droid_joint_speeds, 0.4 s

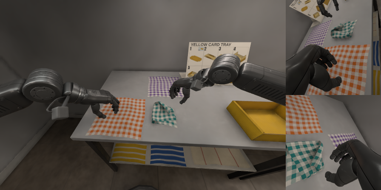R joints 111 52 -89 110 88 -62 20, 515 -146 944, 0 0 -100, 76 65 0, 34, tips 15 22 124, 21 71 125, 4 71 125, -13 71 122, -27 74 109. L joints 109 69 -85 128 97 -57 7, 413 163 944, 5 -7 -100, -58 81 -8, 34, tips 15 -22 124, 21 -71 125, 4 -71 125, -13 -72 122, -28 -73 109. Torso joints 184. Base. Head 3 32. Camera 164 4 1273, 75 4 -66, 5 -100 -1

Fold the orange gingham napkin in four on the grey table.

[-0.01, 0.02, 0.00, 0.00, 0.01, 0.01, -0.02, 0.65, 0.000, 0.000, 0.000, 0.000, 0.000, 0.000, 0.000, 0.000, 0.000, 0.000, 0.000, 0.000, 0.000, 0.000, 0.000, 0.01, -0.02, 0.00, 0.00, -0.02, -0.01, 0.03, 0.65, 0.000, 0.000, 0.000, 0.000, 0.000, 0.000, 0.000, 0.000, 0.000, 0.000, 0.000, 0.000, 0.000, 0.000, 0.000, 0.000, 0.000, 0.243, 0.000, 0.00, 0.00]
